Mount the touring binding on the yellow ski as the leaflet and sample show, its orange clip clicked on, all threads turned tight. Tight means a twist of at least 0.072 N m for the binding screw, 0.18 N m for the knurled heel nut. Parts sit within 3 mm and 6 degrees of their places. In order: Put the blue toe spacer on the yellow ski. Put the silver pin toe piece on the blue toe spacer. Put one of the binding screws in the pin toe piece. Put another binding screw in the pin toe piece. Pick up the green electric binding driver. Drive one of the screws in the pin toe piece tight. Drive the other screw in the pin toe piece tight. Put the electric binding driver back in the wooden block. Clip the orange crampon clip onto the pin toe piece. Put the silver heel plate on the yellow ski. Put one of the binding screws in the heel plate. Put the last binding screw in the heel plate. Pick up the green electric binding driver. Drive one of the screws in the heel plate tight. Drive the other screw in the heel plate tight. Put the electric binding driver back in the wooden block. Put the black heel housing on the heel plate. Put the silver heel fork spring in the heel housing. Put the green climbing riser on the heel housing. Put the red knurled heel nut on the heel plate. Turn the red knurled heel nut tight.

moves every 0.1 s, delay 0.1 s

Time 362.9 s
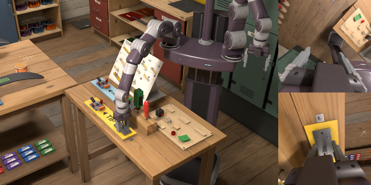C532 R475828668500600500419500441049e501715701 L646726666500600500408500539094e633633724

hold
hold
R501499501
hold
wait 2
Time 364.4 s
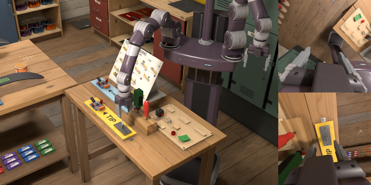C532 R479799666500600499419499442060e505690703 L646726667500600500408500539094e633633724

R528449496501505500500
R533452498500508500500
R539456501500512499500
R544462505500517499500
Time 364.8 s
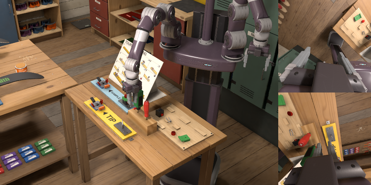C532 R491778665499600499414499449022e514673707 L646726666500600500408500539094e633633724

R548473513501525499500
R550484521501532499500
R549498528500538499500
R545511532500541499500
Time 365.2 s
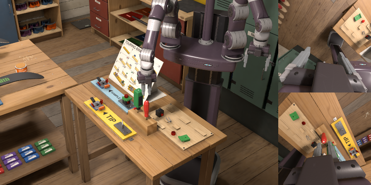C532 R511769671499600499401499486022e526660713 L647726666500600500408500539094e633633724

R537525534501543499500
R529535533501543499500
R519544529500539499500e503523491 Le500500500
R510550524500534499500
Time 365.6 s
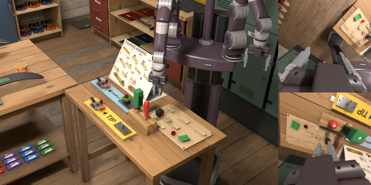C532 R525780684499600500411499545022e533660715 L647726667500600500408500539094e633633724

R502553517500529499500
R496554513500525500500
R491554509499520500500
R489554506499516500500
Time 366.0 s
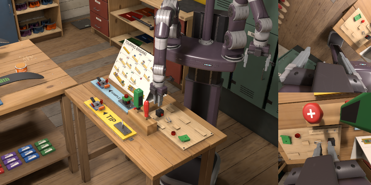C532 R525803690500600501436499577022e531675707 L647726666500600500408500539094e633633724

R490549504499512500500e489547494 Le500500499
R492540502499507500500e494540502 Le500500499
R496524501499503500500e497526502
R498511501e499512501 Le500501501
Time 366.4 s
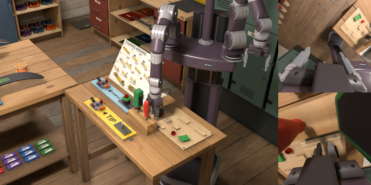C532 R522822692501600501448500586022e526695703 L646726666500600500408500539094e633632724

R500503500e499504499
R500500500e500501499
Re501500500
hold
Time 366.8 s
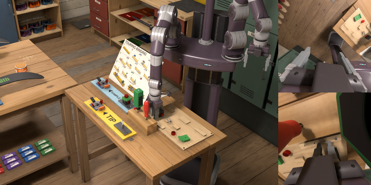C532 R521824691501600500449500586022e526698703 L647726666500600500408500539094e633633724

hold
hold
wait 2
R499506501e501507502 Le500499500
R498511502e501513504 Le500499499
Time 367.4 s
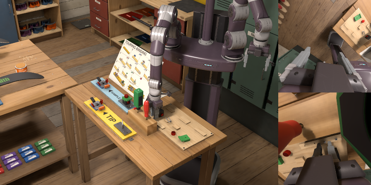C532 R521824691500600500448500586022e526698703 L647726666500600500408500539094e633633724

R499509503e501510503
R500504502e500505500
R500501501e500501499
Re500500499
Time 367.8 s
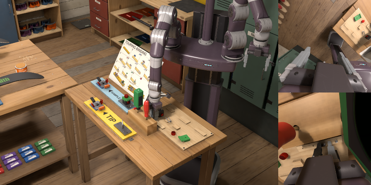C532 R521828692501600500448500586022e526702704 L647726666500600500408500539094e633633724

hold
R500499500500500501478
hold
hold
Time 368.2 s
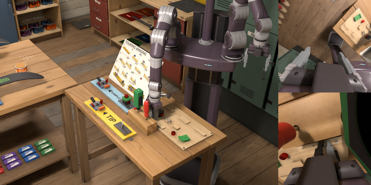C532 R521828692500600500448500586008e525702704 L647726666500600500408500539094e633633724

hold
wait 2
R500483502
R500467503500501500500
R501460509500504500500
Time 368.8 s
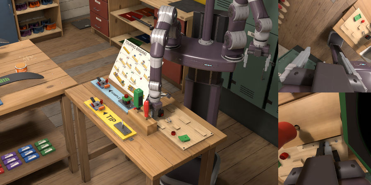C532 R521825692500600500448500586008e526699704 L646726666500600500408500539094e633633724

R500461518500507500500
R498460527500511500500
R495458532501514499500
R489458535501516499500e497461537
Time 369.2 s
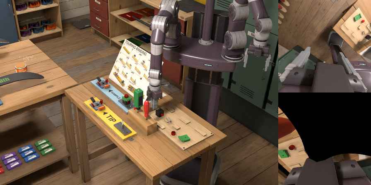C532 R521809698499600499457501590008e526683712 L647726666500600500408500539094e633633724

R481461533501516500500e493465537 Le500499501
R471467526501515500500e489472532
R462474517501513500500e484480525
R453481504501510500500 Le500501501
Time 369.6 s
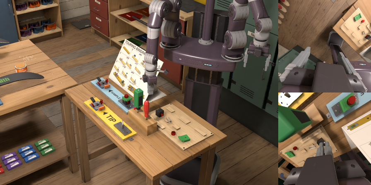C532 R513793710500600499478501597008e523668726 L647726667500600500408500539094e633632723

R448489494501508500500
R446496486501506501500
R448499480501505501500
R452503474500505501500
